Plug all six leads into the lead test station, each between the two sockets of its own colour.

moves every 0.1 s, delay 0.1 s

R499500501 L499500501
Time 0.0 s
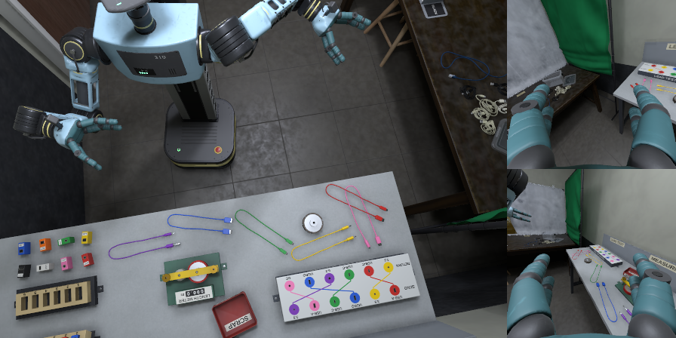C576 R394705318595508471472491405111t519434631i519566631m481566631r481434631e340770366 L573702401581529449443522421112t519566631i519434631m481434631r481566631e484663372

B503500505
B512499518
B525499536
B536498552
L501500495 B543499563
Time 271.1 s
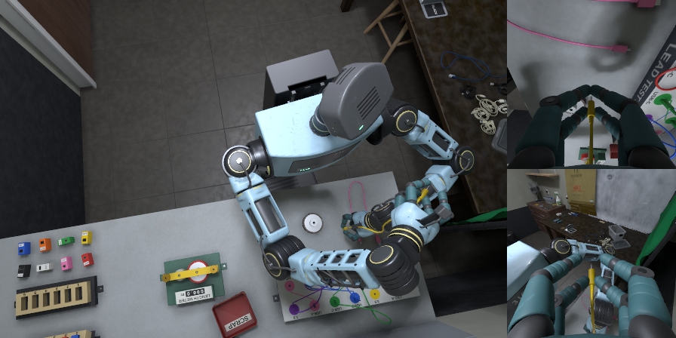C576 R593664277561542567574500433023t519480631i519519631m481511631r481490630e519706243 L585779266476597492530500405000t519505631i519492631m481489631r481511631e658734317

Lt500513500i500489500
Lm500516492
hold
hold
hold
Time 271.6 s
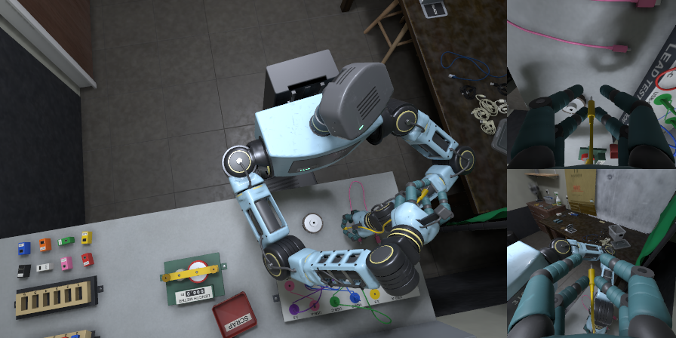C576 R593664277561542567574500433023t519480631i519519631m481511631r481490630e519706243 L585779266476597492530500405023t519519631i519480631m481490630r481510630e658734317

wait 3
Lm500508496r500492496
Lm500500501r500501500
Lt500502500i500498500m500498500r500502500
Lt500505500i500495500m500496500r500504500
Lt500502500i500497500
Li500499500
Lm500492500r500508500
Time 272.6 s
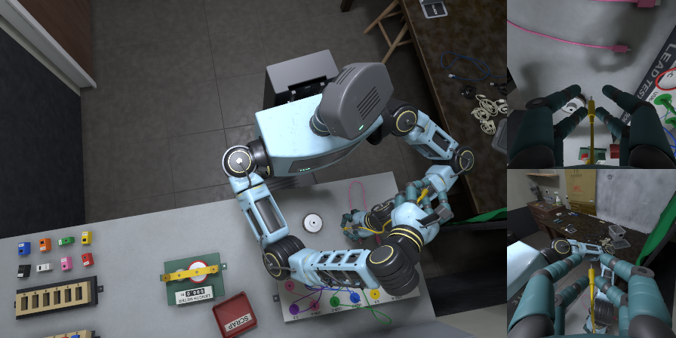C576 R593664277561542567574500433023t519480631i519519631m481511631r481490630e519706243 L585779266476597492530500405029t519523631i519477631m481486631r481514631e658734317

Lm500492500
Lt500501500
hold
Lr500502500
hold
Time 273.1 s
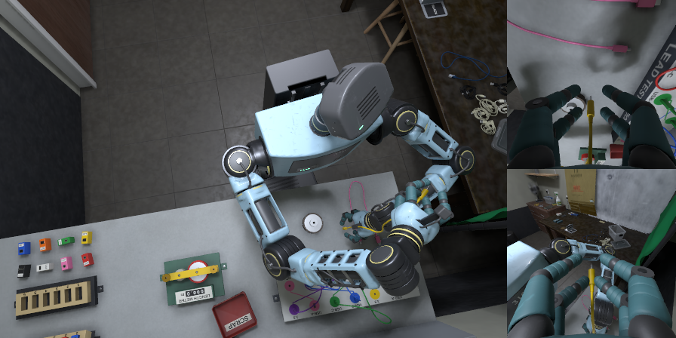C576 R593664277561542567574500433023t519480631i519519631m481511631r481490630e519706243 L585779266476597492530500405029t519523631i519478631m481478631r481521631e658734317

hold
hold
L499498501
L501496502
L501495502
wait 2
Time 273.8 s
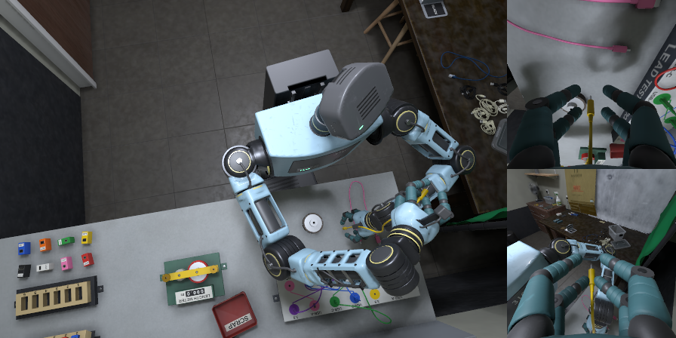C576 R593664277561542567574500433023t519480631i519519631m481511631r481490630e519706243 L586778266476597492530500405029t519523631i519478631m481478631r481522631e659734318

hold
hold
L500499501
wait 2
L500499501
hold
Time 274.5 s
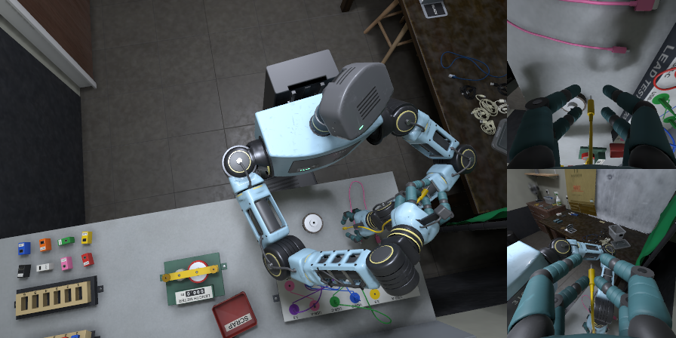C576 R593664277561542567574500433023t519480631i519519631m481511631r481490630e519706243 L586778267476597492530500405029t519523631i519478631m481478631r481522631e659734318

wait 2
Lt500496500i500504500m500504500r500496500
hold
L498500501t500496500i500504500
Lt500496500i500504500m500504500r500496500
Lt500496499i500506499m500505499r500495499
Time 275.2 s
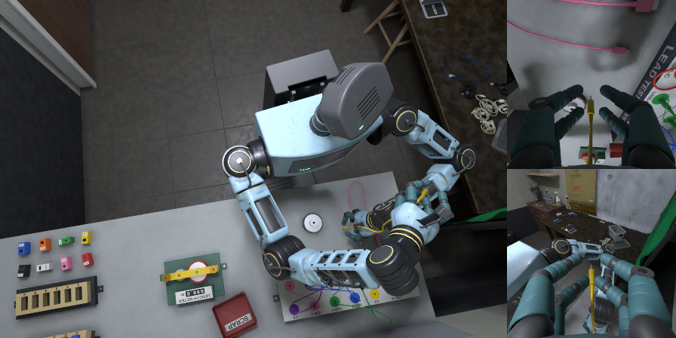C576 R593664277561542567574500433023t519480631i519519631m481511631r481490630e519706243 L586778267476597492530500405020t519518631i519482631m481482631r481518631e659734318

Lt500487495i500519492m500519492r500481492
Lt500496499i500506498m500506498r500494498
L499499501t500491497i500515494m500514494r500486494
Lt500506503i500491504m500494503r500505503
Lm500493503r500506503
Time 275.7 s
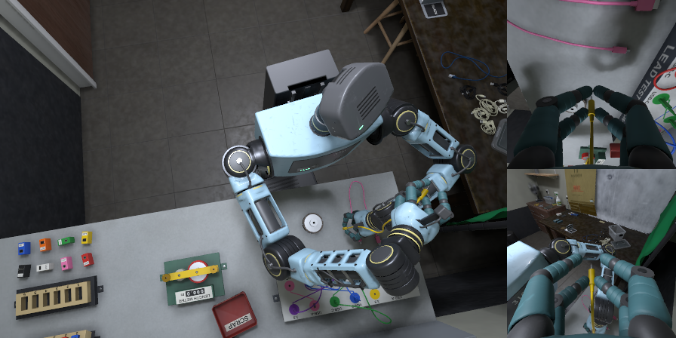C576 R593664277561542567574500433023t519480631i519519631m481511631r481490630e519706243 L586778267476597492530500405000t519509628i519495627m481489629r481512629e659734318

Lm500492503r500507503
Lt500503501m500496502r500503502
Lm500500501r500501500
Lm500502499r500499499
Lm500502499
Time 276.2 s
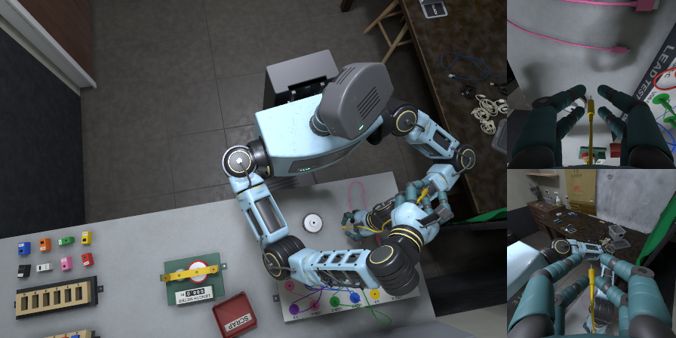C576 R593664277561542567574500433023t519480631i519519631m481511631r481490630e519706243 L586778267476597492530500405015t519516631i519485631m481483632r481517631e659734318

Lt500495500i500504500m500507499r500494499
Lr500495500
Lt500495500i500504500
Lt500495500i500504500m500505500r500496500
Lt500495500i500504500m500499500r500501500
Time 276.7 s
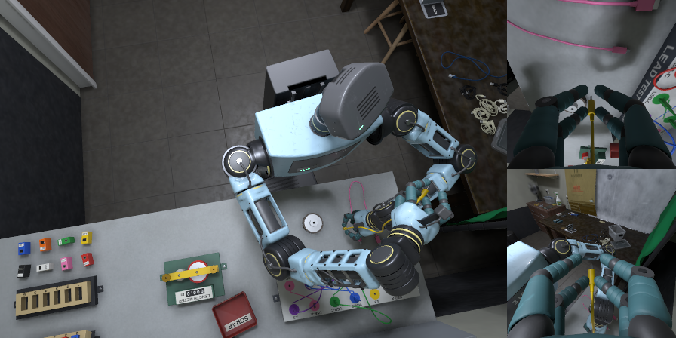C576 R593664277561542567574500433023t519480631i519519631m481511631r481490630e519706243 L586778267476597492530500405005t519510631i519489631m481488631r481513631e659734318

Lt500495500i500504500m500499500
Lt500496500i500504500
Li500504500
Lt500496498i500506497m500508497r500493497
Lt500492496i500511495m500514495r500487495
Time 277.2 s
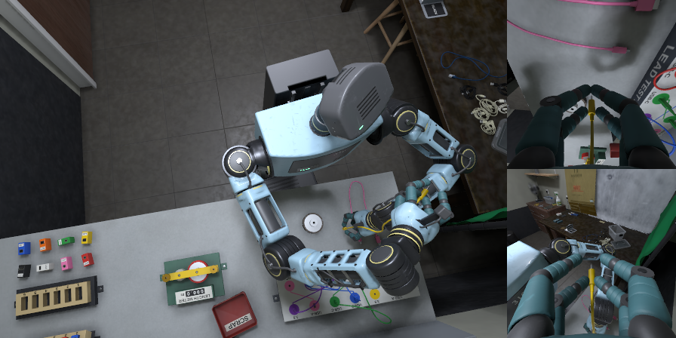C576 R593664277561542567574500433023t519480631i519519631m481511631r481490630e519706243 L586778267476597492530500405000t519506631i519492631m481488631r481513631e659734318

Lt500496498i500505498m500507498r500494498
Lt500497499
hold
Lt500509500i500491500m500509495r500490497
Lt500515500i500490500m500515492r500482491
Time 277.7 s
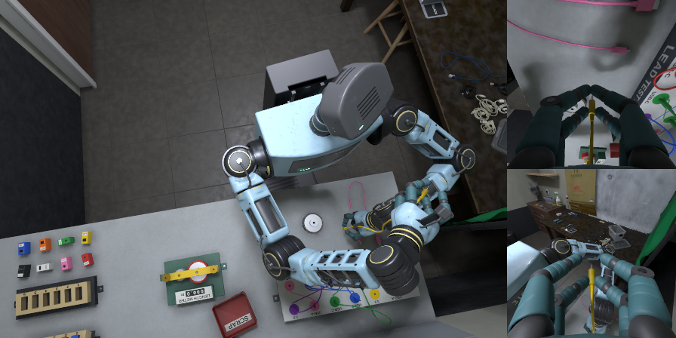C576 R593664277561542567574500433023t519480631i519519631m481511631r481490630e519706243 L586778267476597492530500405000t519506631i519492631m481490631r481512631e659734318

Li500489500
Lt500508500
Lm500515493
Lm500516493r500484492
hold
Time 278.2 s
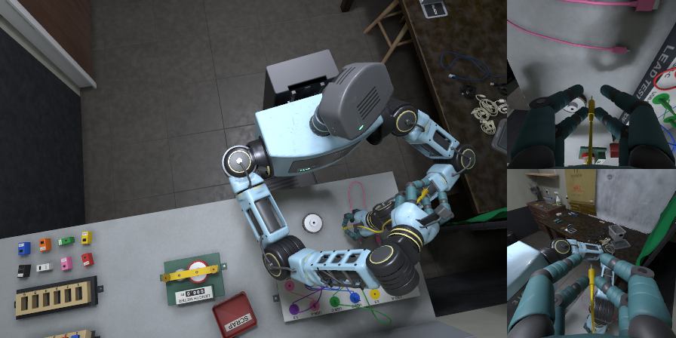C576 R593664277561542567574500433023t519480631i519519631m481511631r481490630e519706243 L586778267476597492530500405023t519520631i519481631m481489631r481511630e659734318

hold
hold
hold
R496501500497500498500 L499498500
R494503499495500496500 L500495500
R491506498492499493500 L503489497500502499500
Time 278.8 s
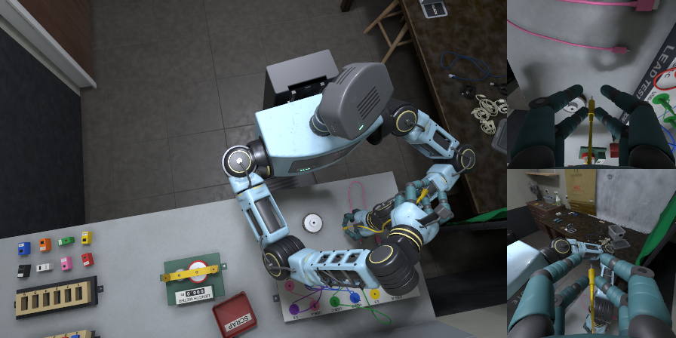C576 R592665277561543566574498433023t519480631i519519631m481511631r481490630e518706243 L586778267476597492530500405023t519520631i519481631m481489631r481511630e659733318

R488509496488499491500 L506482494501504499500e503489494
R483517494483498488500 L514475488501508499500
R478525491477497485500 L522470481502512499500
R473535488472496483500 L530468475501514500500
R470543486468495482500 L534468471501515501500
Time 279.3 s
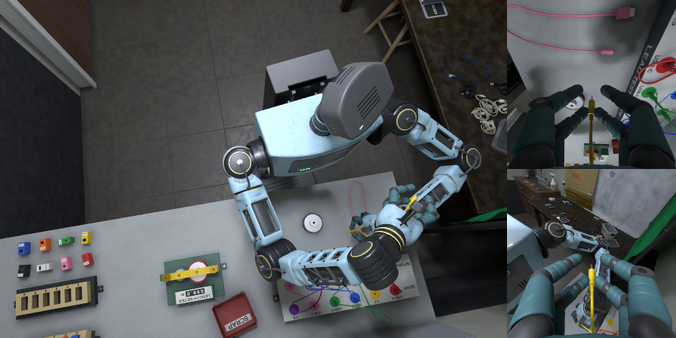C576 R586672274568546557573469439023t519480631i519519631m481511631r481490630e512713241 L593769261476597496520501402023t519520631i519481631m481489631r481511630e660728315

R469549485465493483500 L532472473499513502500
R468553484464492485500 L526477478498511503500
R468555483463490488500 L517485486
R469556483463489490500
R469557482462488493500
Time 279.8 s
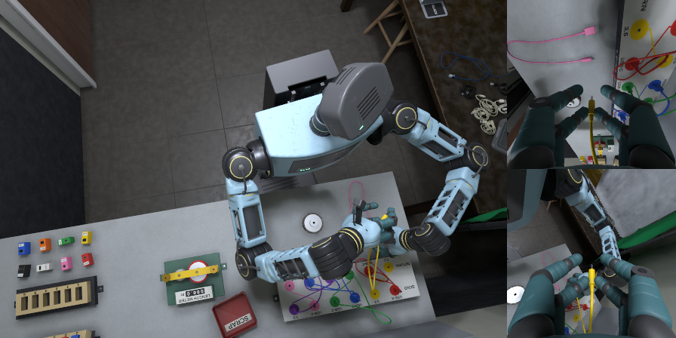C576 R574693266574555540567432471023t519480631i519519631m481511631r481490630e497729241 L602760253473596498506500400023t519520631i519481631m481489631r481511630e661724315

R469557481462486495500
R469557481463484497500
R470556480463482499500
R470556480464481501500
R471555479465480502500
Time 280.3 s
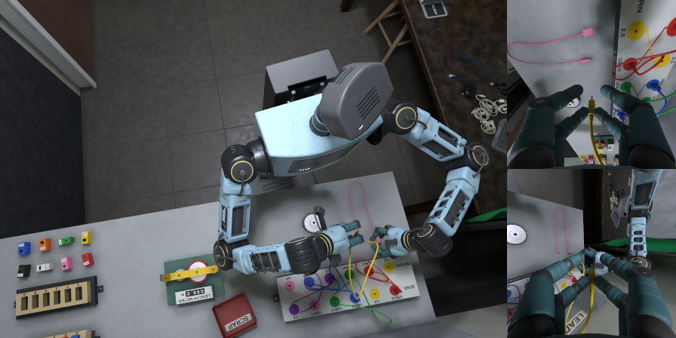C576 R563716258570567524563426522023t519480631i519520631m481511631r481490630e479741247 L603760253473596498506500400023t519520631i519481631m481489631r481511630e661724315

R471553479466478504500e462516520 L499499501500501500500
R472552479467476505500
R472550478468475507500
R473548478469474508500
R474546478471472509500
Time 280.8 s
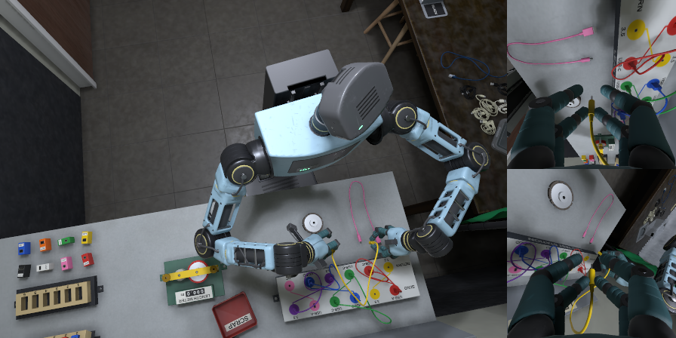C576 R552737248560579512552450569023t519480631i519520631m481511631r481490630e464746255 L602760253473596498505500400023t519520631i519481631m481489631r481511630e661724314

R475544478473471509500
R476541479475470510500
R477538479476469510500 L500500501
R479534480478469511500
R482530482481470510500
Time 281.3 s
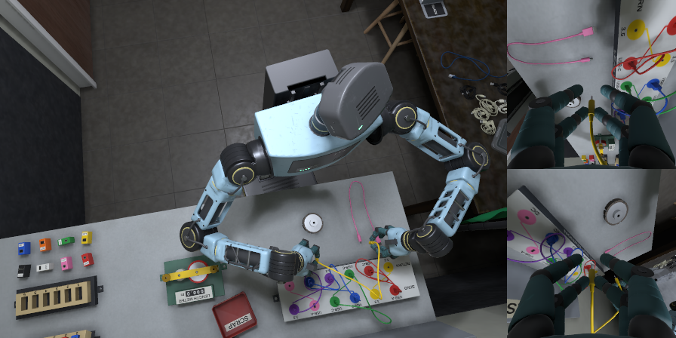C576 R542754239546589505521483596023t519480631i519520631m481511631r481490630e455744259 L602760253473596498505500400023t519520631i519481631m481489631r481511630e661724314

R486524485484474509500
R489518489488480508500
R493511493492487505500
hold
hold
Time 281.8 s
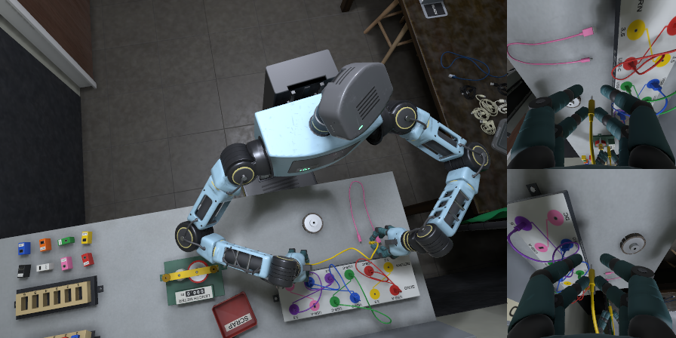C576 R538761235537593502496500600023t519480631i519520631m481511631r481490630e453742259 L603760253473596498505500400023t519520631i519481631m481489631r481511630e661724314

hold
hold
hold
hold
hold
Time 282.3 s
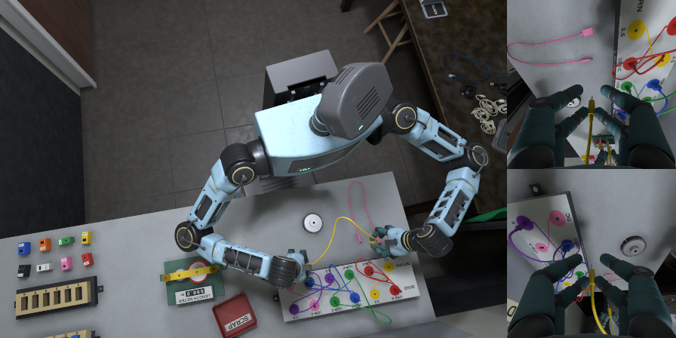C576 R538761234536593502495500600023t519480631i519520631m481511631r481490630e453742259 L603760253473596498505500400023t519520631i519481631m481489631r481511630e661724314

R501499501 L500500501
hold
hold
hold
hold
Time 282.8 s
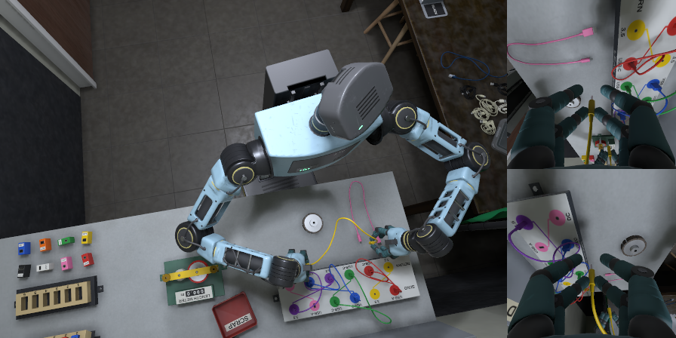C576 R538761234536593502495500600023t519480631i519520631m481511631r481490630e453742259 L603760253473596498505500400023t519520631i519481631m481489631r481511630e661724315

hold
hold
hold
hold
B500501502
B501507512
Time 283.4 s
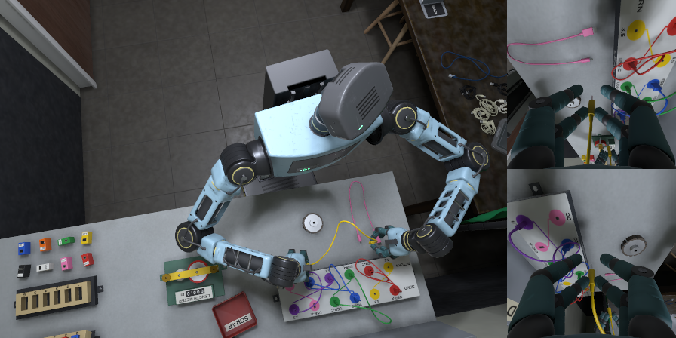C576 R538761234536593502495500600023t519480631i519520631m481511631r481490630e454742258 L603760253473596498505500400023t519520631i519481631m481489631r481511630e661724315

B501516529
B502523542
B502523542
B501517530
hold
